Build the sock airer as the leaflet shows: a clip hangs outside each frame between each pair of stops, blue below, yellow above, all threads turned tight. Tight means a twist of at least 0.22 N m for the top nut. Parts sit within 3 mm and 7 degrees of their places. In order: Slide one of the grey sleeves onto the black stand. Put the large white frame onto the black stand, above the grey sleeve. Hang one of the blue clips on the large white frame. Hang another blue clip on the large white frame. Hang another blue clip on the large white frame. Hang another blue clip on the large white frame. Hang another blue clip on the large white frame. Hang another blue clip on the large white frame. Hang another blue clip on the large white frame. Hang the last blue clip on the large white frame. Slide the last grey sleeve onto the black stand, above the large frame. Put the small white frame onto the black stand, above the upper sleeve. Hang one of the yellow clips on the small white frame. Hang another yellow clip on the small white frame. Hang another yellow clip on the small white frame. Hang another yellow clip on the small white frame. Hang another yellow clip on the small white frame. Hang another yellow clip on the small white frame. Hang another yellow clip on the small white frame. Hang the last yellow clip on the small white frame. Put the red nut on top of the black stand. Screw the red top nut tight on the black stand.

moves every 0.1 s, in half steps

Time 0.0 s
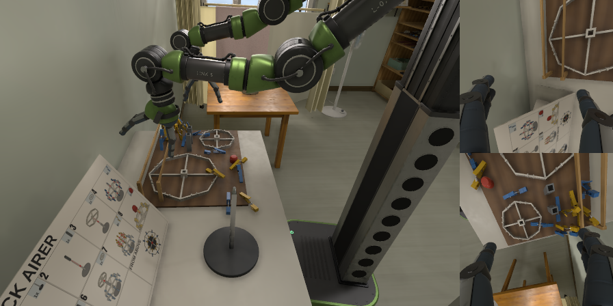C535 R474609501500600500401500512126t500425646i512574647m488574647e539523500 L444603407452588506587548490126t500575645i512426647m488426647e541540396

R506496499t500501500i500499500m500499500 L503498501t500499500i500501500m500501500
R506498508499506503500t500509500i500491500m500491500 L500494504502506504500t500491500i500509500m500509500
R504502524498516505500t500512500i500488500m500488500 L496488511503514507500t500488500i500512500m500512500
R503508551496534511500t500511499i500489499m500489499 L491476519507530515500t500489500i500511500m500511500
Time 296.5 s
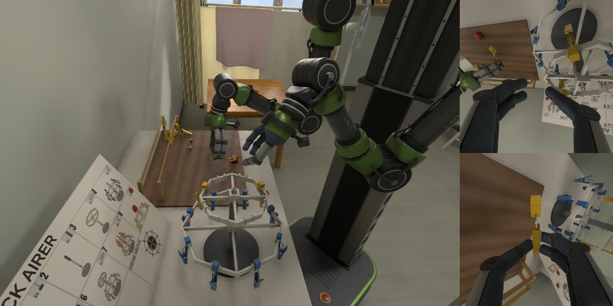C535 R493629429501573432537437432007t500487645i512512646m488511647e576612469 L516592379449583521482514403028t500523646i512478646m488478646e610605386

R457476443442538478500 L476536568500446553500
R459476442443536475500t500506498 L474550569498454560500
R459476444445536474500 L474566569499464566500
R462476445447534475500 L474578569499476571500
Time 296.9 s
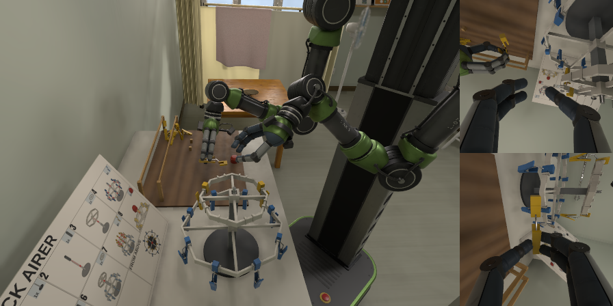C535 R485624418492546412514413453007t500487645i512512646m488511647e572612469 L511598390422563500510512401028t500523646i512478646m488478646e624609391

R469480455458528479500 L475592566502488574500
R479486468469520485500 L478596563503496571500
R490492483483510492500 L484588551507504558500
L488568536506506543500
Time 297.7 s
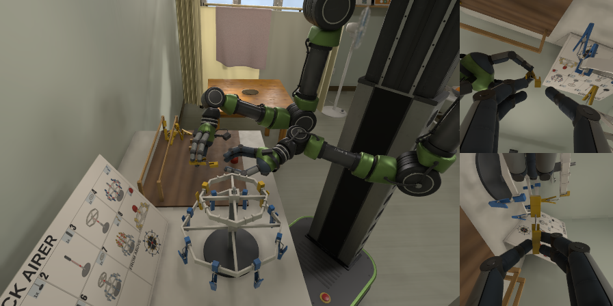C535 R478621410481523405495403477007t500487645i512511646m488511647e571612468 L504619405401511496507521402028t500523646i512478646m488478646e637611389

hold
hold
hold
R504498500 L504498498
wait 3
L497498499502500499500
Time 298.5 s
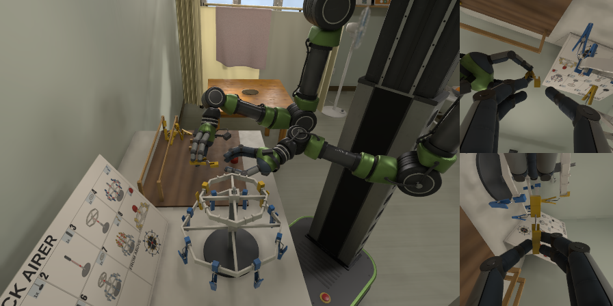C535 R479621410481524405496403477007t500487645i512511646m488511647e571612468 L504619405401512496507521402028t500523646i512478646m488478646e637611389

L489498496505502498500
L480500496509504496500
L473500494511504495500
L472500495
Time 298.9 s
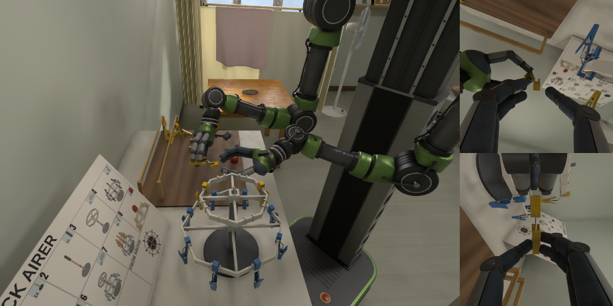C535 R479621410481524405496403477007t500487645i512511646m488511647e571612468 L500619404401514498505526404028t500523646i512478646m488478646e635611389

L474500496505502498500
L482502499
L487500499
hold
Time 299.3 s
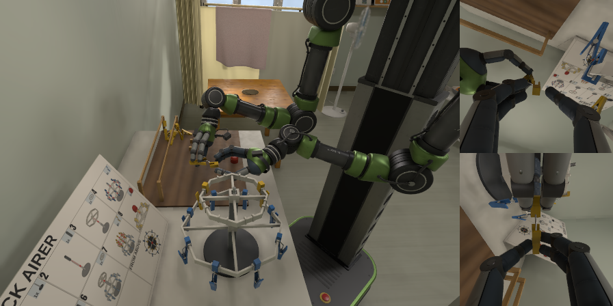C535 R478621410481524405496403477007t500487645i512511646m488511647e571612468 L496620404401515499505527404028t500523646i512478646m488478646e631611390

hold
hold
Lt500496500i500503500m500503500
Lt500495500i500504500m500504500
Lt500495500m500504500
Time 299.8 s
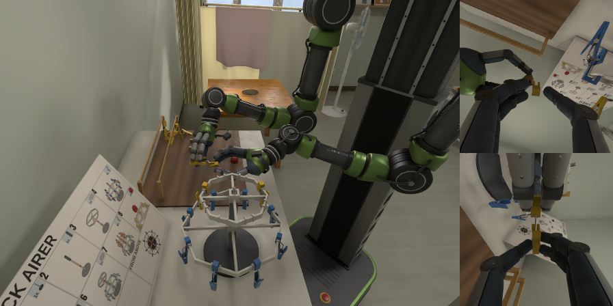C535 R479621410481524405496403477007t500487645i512511646m488511647e571612468 L496620404401515499505527404022t500519646i512480646m488481646e631611390

Ri500494498m500491496 Lt500495500i500504500m500504500
Lt500495500i500504500m500504500
Lt500495500i500504500m500504500
Lt500495500i500504500m500504500
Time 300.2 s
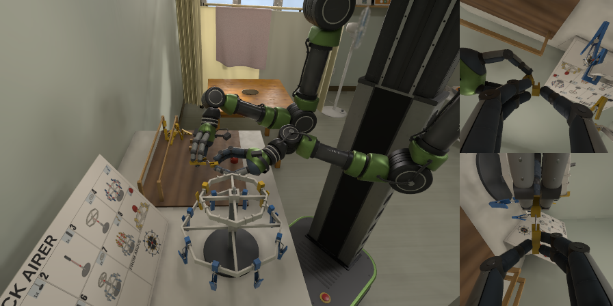C535 R479621410481524405496403477007t500487645i512511646m488510646e571612468 L496620404401515499505527404012t500514646i512485646m488485646e631611390

Lt500495500i500504500m500504500
Lt500499500i500504500m500504500
Li500504500m500499500
Lt500496498i500501499m500502499
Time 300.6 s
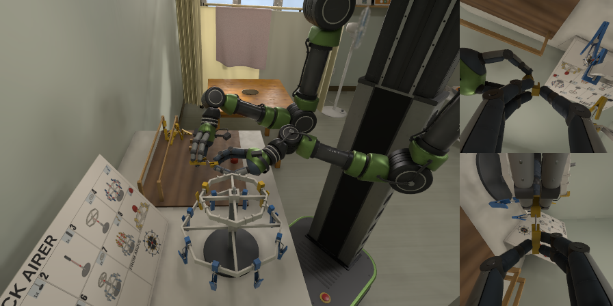C535 R478621410481524405496403477007t500487645i512511646m488510646e571612468 L496620404401515499505527404009t500513646i512488647m488486647e631611390

Lt500492497i500502499m500504499
Lt500491497m500505499
Lt500493497i500504498m500505498
Lt500494498
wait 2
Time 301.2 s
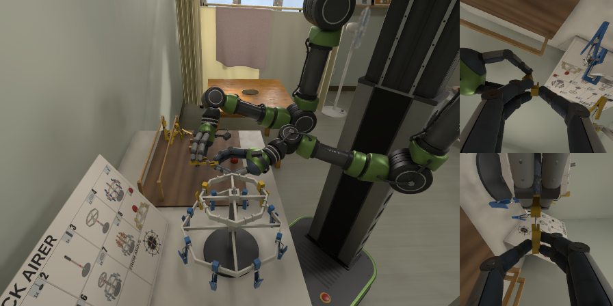C535 R479621410481524405496403477007t500487645i512511646m488510646e571612468 L496620404401515499505527404006t500511645i512487646m488487646e631611390

Rt500503499i500497499m500496498
Rt500499500i500499500m500499500 Lt500493497m500506498
Rt500499500i500502500m500502500
Rt500498500i500503500m500503500 Li500505499
Rt500497500i500504500m500504500
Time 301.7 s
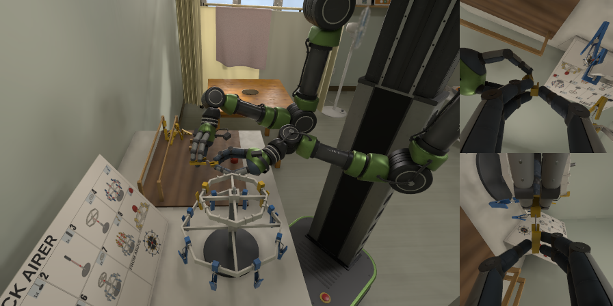C535 R479621410481524405496403477011t500485645i512513646m488512646e571612468 L496620404401515499505527404006t500510645i512487646m488487646e631611390

Rt500492500i500508500m500509500
Ri500508500m500509500 Li500505498
Lm500507498
Lt500493497i500506498
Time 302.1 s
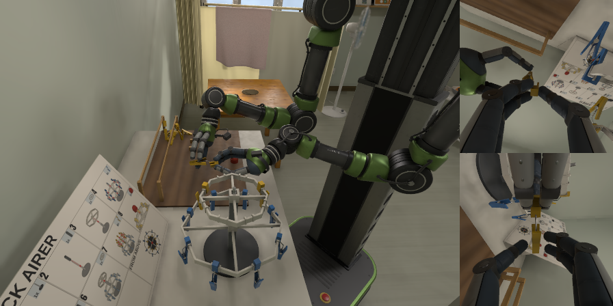C535 R479621410481524405496403477026t500477645i512521646m488521646e571612468 L496620404401515499505527404006t500510645i512487646m488487647e631611390

hold
R504498505 Lm500507497
R507494515
R508492533501500502500
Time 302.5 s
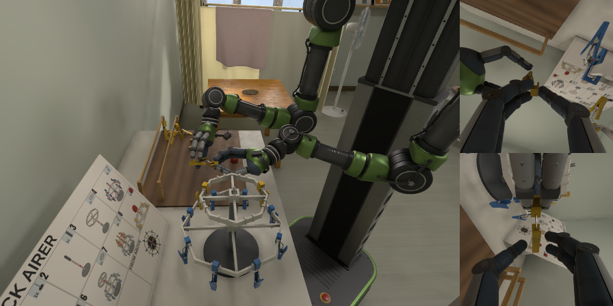C535 R479621411481524405495403477028t500477645i512522646m488522646e572612468 L496620404401515499505527404006t500510645i512487646m488487646e631611390

R509488553501500506500
R501488576502500514500 L510494498503496503500
R489492597504500529500 L522488490514492507500
R475502616509498544500 L538478483528484514500
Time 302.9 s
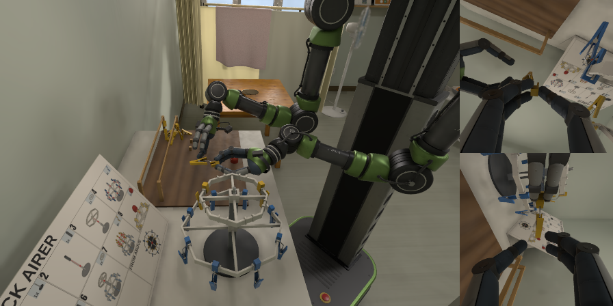C535 R479619423480523405503403476028t500477645i512522646m488522646e574612469 L497619403401514498506530405006t500510645i512487646m488487646e632611390

R466510629515498557500 L555470471542478521500
R460518636522498563500 L564464467553470525500
R459522637529500564500 L568462461558466527500
R459528639536500561500 L564462462561464529500
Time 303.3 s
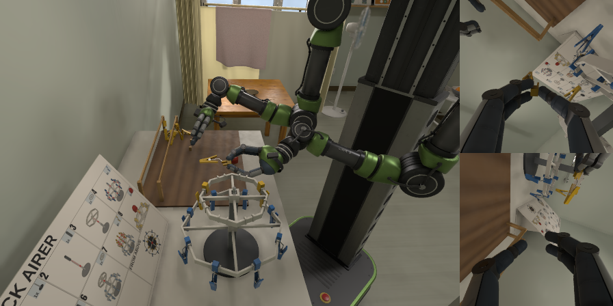C535 R472622446473525407536413466028t500477645i512522646m488522646e574612469 L507614398401503484515557419006t500510645i512488646m488487646e639612388

R461530638543502557500 L560462462560464530500
R463536637548504553500 L558464463560462530500
R465538636553504549500 L554464465559462528500
R467542636557506544500 L552466465559460528500
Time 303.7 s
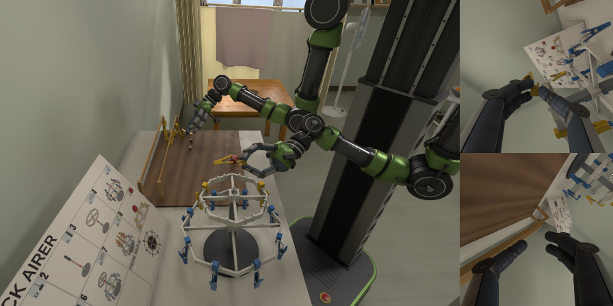C535 R465628470462538416560441446028t500477645i512522646m488522646e573612470 L517607391407496462517584449006t500510645i512488646m488487646e643612386

R468544635562508540500 L550468464559460528500
R470548629564510535500 L548468465559458528500
R471550627565510528500 L545468464557458529500
R476546612560510521500 L542468466556458527500
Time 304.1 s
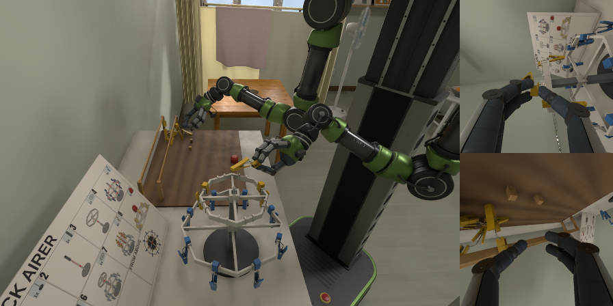C535 R459637493449556435566478428028t500477645i512522646m488522646e571612471 L525602384420499440509598485006t500510645i512488646m488487646e643612386

R482538587549508515500 L539470465556456527500
R490526557533506509500 L535472465558456527500
R495512528518504505500 L533472466558456527500
L530472465557456525500
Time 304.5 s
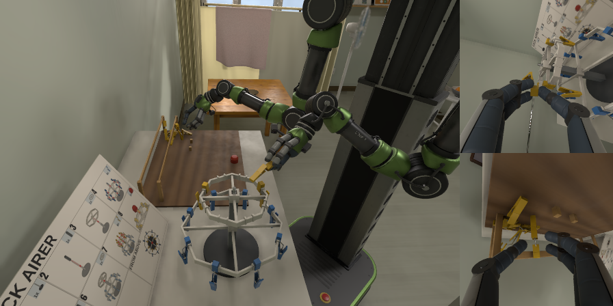C535 R456643506442565451565499424028t500477645i512522646m488522646e571612471 L532597378438511423493598520006t500510645i512488646m488487646e639612387

L528474465556454523500
L524476465556454523500
L521476464558454522500
L517478464557454520500
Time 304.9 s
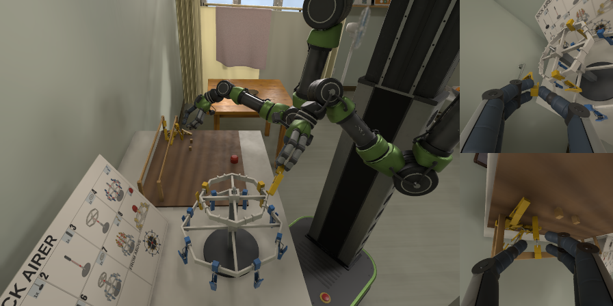C535 R456643506442566452564500423028t500477645i512522646m488522646e571612471 L536594371457532416470583547006t500510645i512488646m488487646e632611389

L515480465559454519500
L510482465558454518500
L506482464558454516500
L503484463558454516500
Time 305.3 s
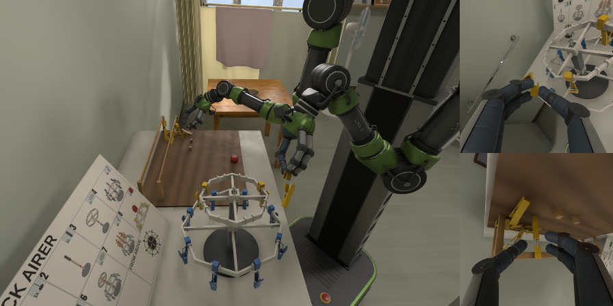C535 R456643506442566452564500423028t500477645i512522646m488522646e571612471 L538591365475558422447559561006t500510645i512488646m488487646e622609388

L499486463559454513500
L496490462560454512500
L492492462561456510500
L487496462561456508500
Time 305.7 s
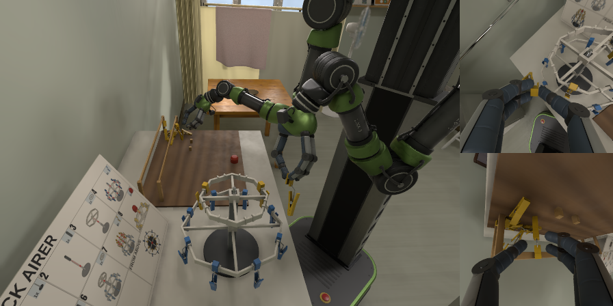C535 R456643506442566452564500423028t500477645i512522646m488522646e571612471 L538590360488579440429535561006t500510645i512488646m488487646e612605383

L481498463561456508500
L475502463562456505500
L468504464563456503500t500494498i500506497
L462512469557462501500
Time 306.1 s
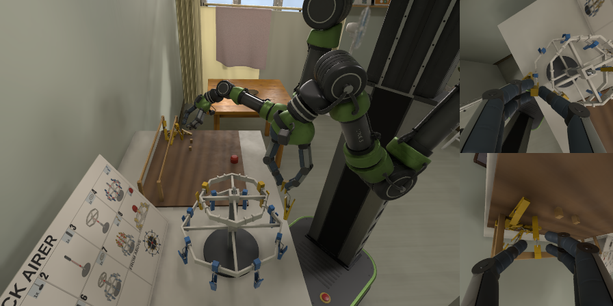C535 R456643506442566452564500423028t500477645i512522646m488522646e571612471 L533591354498597475412510546006t500510645i512488646m488487646e604601374

L456522476548468500500
L460528485535478500500
L472528495520488500500
L485520500t500494498i500504499m500506498
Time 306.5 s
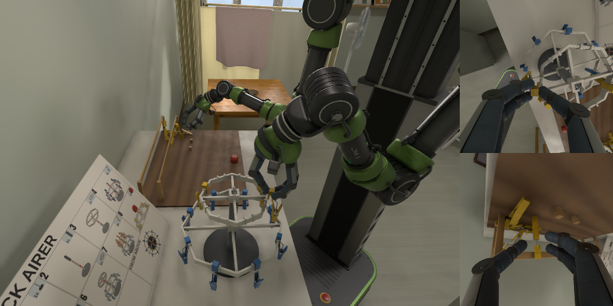C535 R456643506442566452564500423028t500477645i512522646m488522646e571612471 L526595351501600499406501533006t500511645i512488645m488487646e601599368

Lt500495498i500503499m500505498
hold
hold
hold
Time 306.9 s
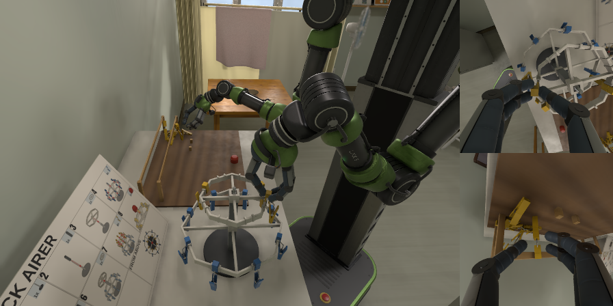C535 R456643506442566452564500423028t500477645i512522646m488522646e571612471 L525597352500600499405500532006t500511645i512488646m488487646e601599368

R498502495 L500500500501502502500
R491508491 L498502501502504499500
R482518484499502503500 L496506502504506498500
R475524478 L496508502504506498500
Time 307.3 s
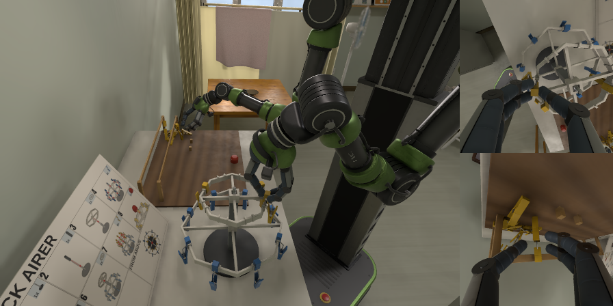C535 R453645504441565452564500423028t500477645i512522646m488522646e570612471 L524598352501600501406501535006t500511645i512488646m488487646e601599368

R474528477 L498512501
R477524478 L500516500
R485518485 L502520499
R491510491 L503520501
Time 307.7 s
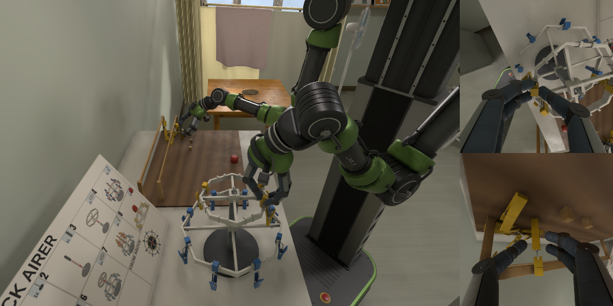C535 R449649501441565452563500423028t500477645i512522646m488522646e569612472 L524600352501600501407500536006t500511645i512488646m488487646e602599368

L503516501
L503512501
hold
L502504499
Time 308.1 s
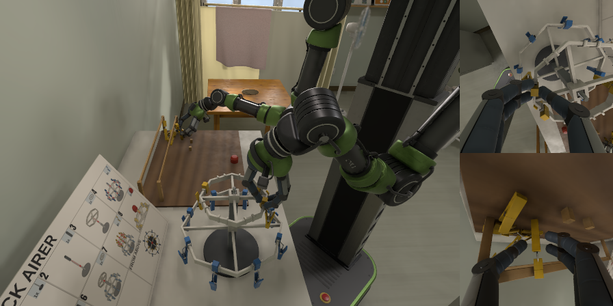C535 R449650500441565452563500423028t500477645i512522646m488522646e569612472 L524603352501600501407500536006t500511645i512488646m488487646e603600369

hold
hold
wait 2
Rt500505500i500496500m500495500 Lt500497499i500502499m500503499
Lt500499500i500501500m500501500
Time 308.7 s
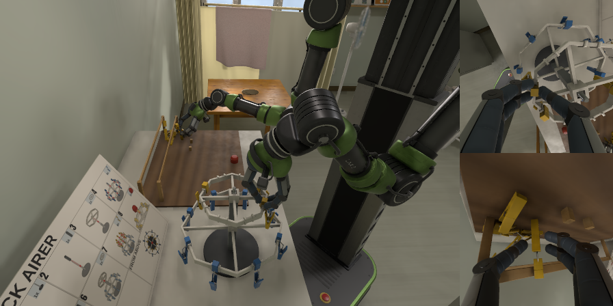C535 R449650500441565452563500423024t500479645i512520646m488520646e569612472 L523603352501600501407500536006t500511646i512488646m488487646e603600369

Rt500505500i500496500 Lt500501500i500499500m500499500
Rt500505500i500496500m500495500 Lt500503500i500497500m500497500
Rt500505500i500496500m500495500 Lt500504500i500496500m500496500
Rt500505500i500496500m500495500 Lt500508500i500493500m500494500
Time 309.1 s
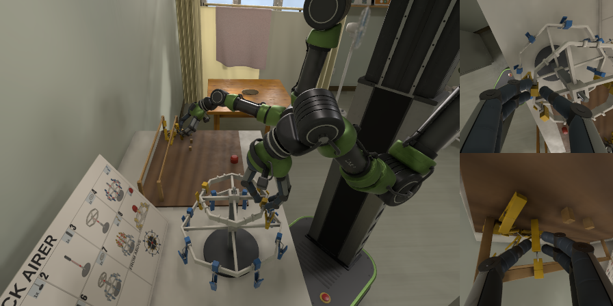C535 R449650500441565452563500423014t500484645i512516646m488515647e569612472 L523603352501600501407500536012t500513646i512485646m488484647e603600369

Rt500505500i500496500m500495500 Lt500510500i500493501m500493500
Rt500505500i500496500m500495500 Lm500496500
Rt500499500i500496500m500500499
Rt500502499i500499500m500498499
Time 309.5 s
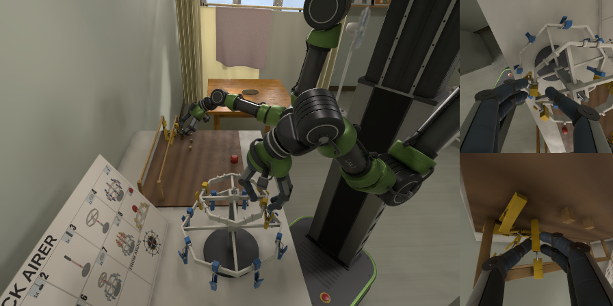C535 R449650500441565452563500423009t500486646i512512647m488513647e569612472 L523603352501600501407500536027t500523646i512479647m488478647e603600369

R502498499t500506497i500498499m500495498
Rt500509496i500496498m500493498
R504496498t500509496i500494497 L503494501
R506494495t500508497m500493497 L504482500
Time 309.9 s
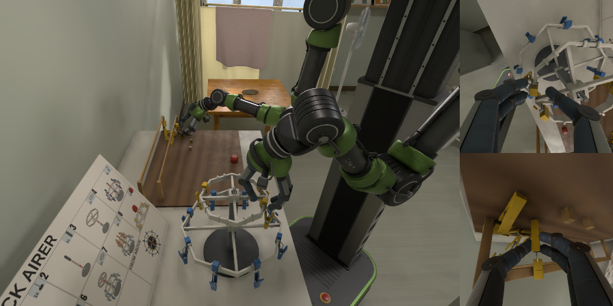C535 R449650500441565452563500423006t500489645i512512646m488512647e569612472 L523603352501600501407500536028t500523646i512479647m488478647e603600369

R511488491 L503468503498504501500
R510474489i500495498 L507456510498514505500
R508458490 L512456521498530510500
R506442493 L518468536499548518500
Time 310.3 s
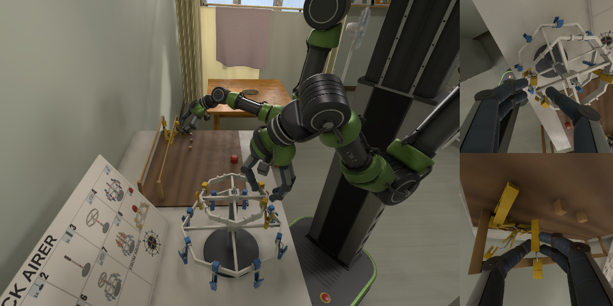C535 R450645499441565452563501423005t500489645i512512646m488512646e570612471 L524596354497600500411498546028t500523646i512479647m488478647e601599368

R505436496 L523484547498560525500
R504434494502498499500 L526496554500566533500
R507438477505496496500 L530502557502566539500
R515448445513490490500 L531508559504564544500
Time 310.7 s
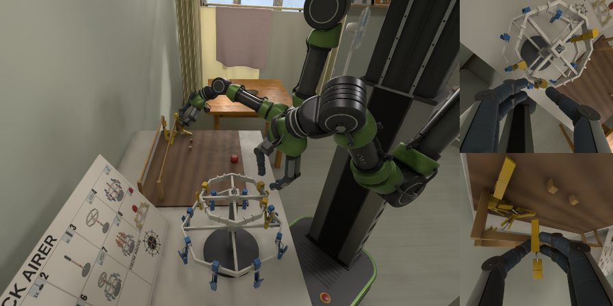C535 R451634496442567453564501423005t500489645i512512646m488512646e570612471 L528595364478598504437483576028t500523646i512479647m488478647e608603370

R525460410521486484500 L532514560506560548500
R537470378532480483500 L532520562509554553500
R550476362539476485500 L531526565511548559500
R562478354546472490500 L533532569513542564500
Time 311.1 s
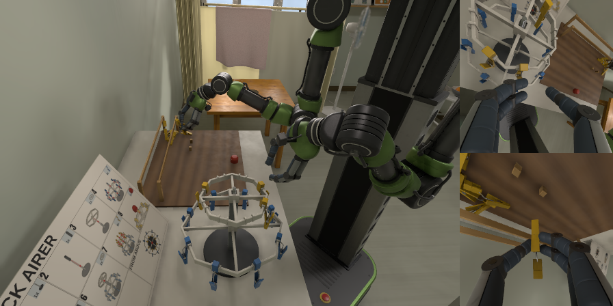C535 R457630476455580461573509432005t500489645i512512646m488512646e575612469 L532599375452585519473464590028t500523646i512479647m488478647e624609375

R571480356547468497500 L535540572515534568500
R579480359549464507500 L537550578517524571500
R586482365548460514500 L537558582516512574500
R594482372547456523500 L539568586516498574500
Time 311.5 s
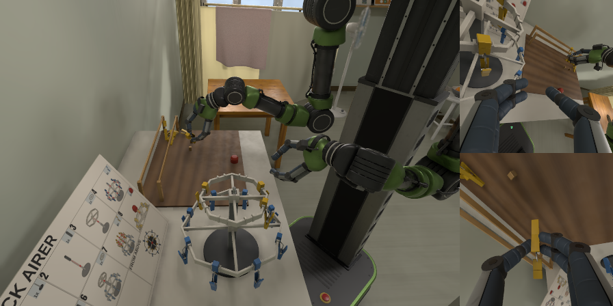C535 R471627452458588478584529455005t500489645i512512646m488512646e588611471 L537607389425556534504451587028t500523646i512479647m488478647e650612386

R601484378544452529500 L537570582513490569500
R609484385538448536500 L532566567511484554500
R612486393533446540500 L522550545506486537500
R614488403529442544500 L512528523503490521500
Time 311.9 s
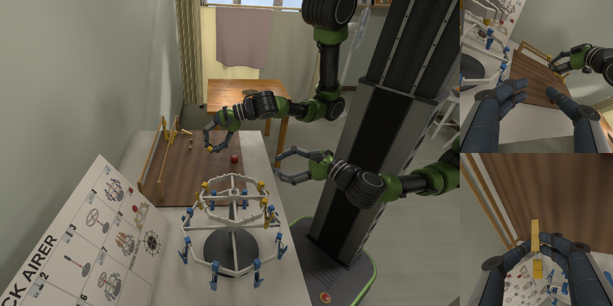C535 R489623432445582485583554491005t500489645i512512646m488512646e601606487 L542616400409528530512449585028t500523646i512479647m488478647e672608393

R614488412524440544500
R615490420518438545500 L500502504
R617490428513436544500 L499500503
R618494436509434544500
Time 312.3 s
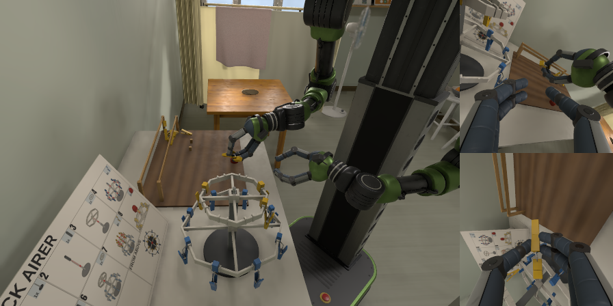C535 R509621418432567471562574525005t500489645i512512646m488512646e600598511 L542617401408526529512449585028t500523646i512479647m488478647e674607392

R611494446506438539500
R594496460503450531500
R567498474501464522500
R535500486500480511500
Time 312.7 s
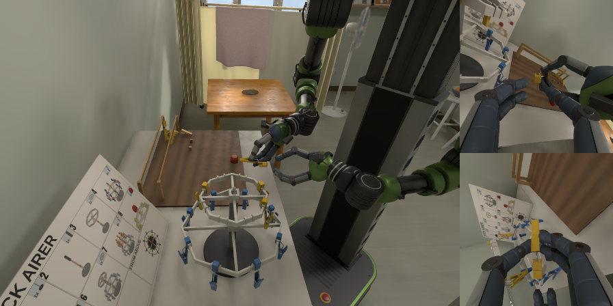C535 R524619411431556453538582542005t500489645i512512646m488512646e588590527 L542617401408526529512449585028t500523646i512479647m488478647e674607392

hold
hold
hold
hold
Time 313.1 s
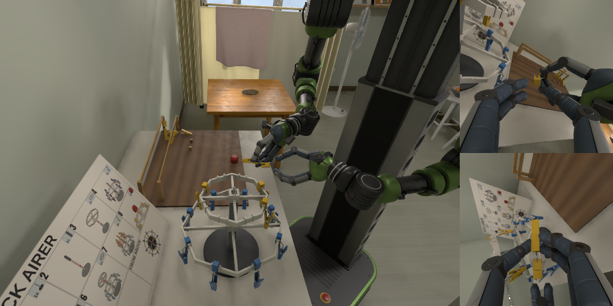C535 R525620411432555452537583543005t500489645i512512646m488512646e587590528 L542617401408526529512449585028t500523646i512479647m488478647e674607392

hold
R500502500
R498502501 L498500501
hold
hold
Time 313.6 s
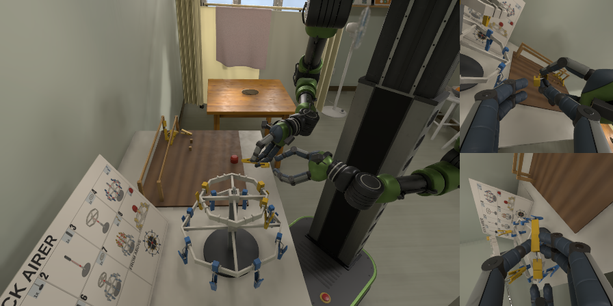C535 R524620411432555452537583543005t500489645i512512646m488512646e588590528 L542617401408526529512449585028t500523646i512479647m488478647e674607392

hold
L496500500501500497500
L488502503502500495500
L478502505504502494500
L473504508506502493500
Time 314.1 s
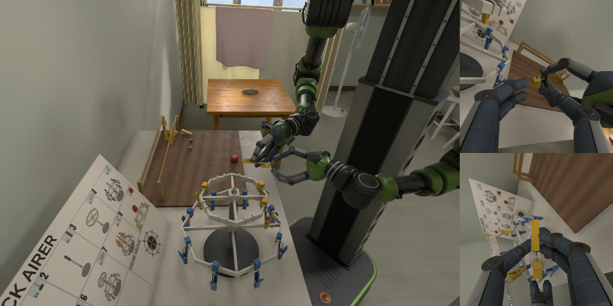C535 R524620411432555452537583543005t500489645i512512646m488512646e588590528 L540618401409528530512448584028t500523646i512479647m488478647e672608391

L473504508
L476506506503500497500
L483506506
L488504503
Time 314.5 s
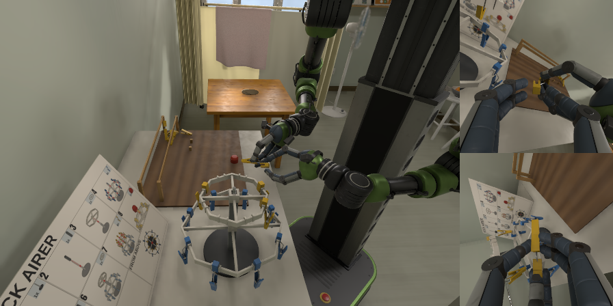C535 R524620411432555452537583543005t500489645i512512646m488512646e588590528 L535619403410529531511446583028t500523646i512479647m488478647e668609390

hold
hold
hold
Lt500495500i500505500m500504500
Lt500494500m500505500
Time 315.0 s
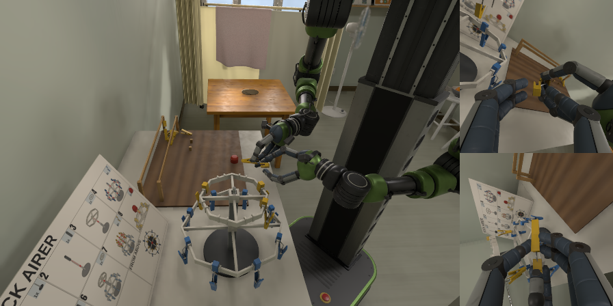C535 R524620411432555452537583543005t500489645i512512646m488512646e588590528 L535619403410530531511446583028t500523646i512479647m488479647e667609389

Lt500494500i500506500m500505500
Rt500506498m500492497 Lt500494500i500506500m500505500
Lt500494500i500506500m500505500
Lt500494500i500506500m500505500
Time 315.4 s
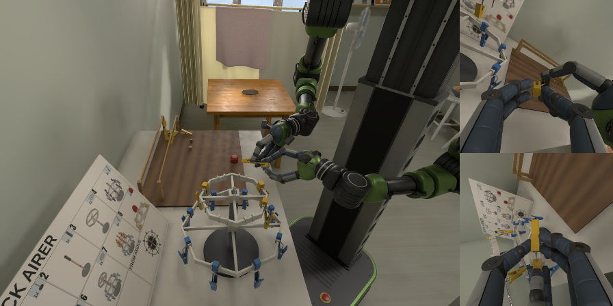C535 R524620411432555452537583543006t500489645i512512646m488511646e588590528 L535619403410530531511446583012t500515646i512487647m488485647e667609389

Lt500494500i500506500m500505500
Lt500500499i500501499m500505500
Lm500506500
Lt500494498i500505498m500502499
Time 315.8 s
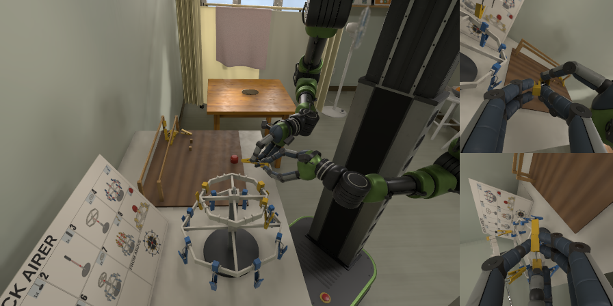C535 R524620411432555452537583543006t500489645i512512646m488511646e588590528 L535619403410530531511446583008t500514646i512488647m488490647e667609389

Lt500489497i500507498m500502498
hold
Lt500492497i500508498m500504498
hold
Li500509497
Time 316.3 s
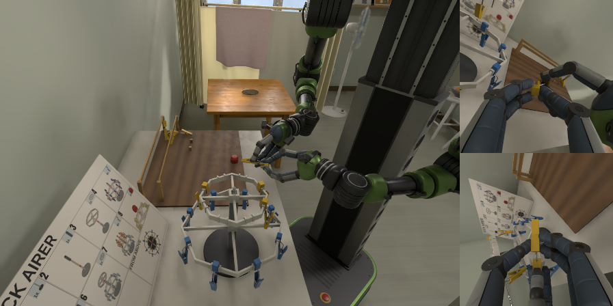C535 R524620411432555452537583543006t500489645i512512646m488511646e588590528 L535619403410530531511446583006t500511646i512488648m488489647e667609389

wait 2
Rt500504499i500498499m500497499
Rt500500501i500499500m500499500
Rt500498500i500501500m500501500
Rt500497500i500503500m500503500
